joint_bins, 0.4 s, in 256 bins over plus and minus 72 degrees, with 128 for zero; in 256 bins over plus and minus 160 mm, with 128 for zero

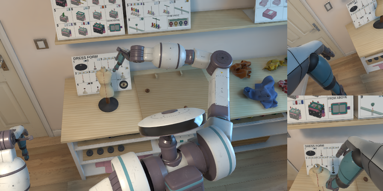R joints 137 36 -94 104 63 -67 113, 834 6 1201, 25 52 -82, 90 -44 0, 58, tips 21 4 153, 21 110 155, 9 55 93. L joints 28 60 46 120 71 -103 7, 503 597 1106, 0 0 -100, -100 0 0, 119, tips 22 14 152, 30 -130 154, 6 -130 154. Torso joints 410. Base. Camera -305 301 2150, 63 -27 -73, -38 -92 1

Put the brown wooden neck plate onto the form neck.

128 128 128 128 128 128 128 177 129 118 127 129 139 127 128 128 128 128 128 128 128 128 128 128 255 128 128 128 128 128 128 128 128 128 128 128 128 128
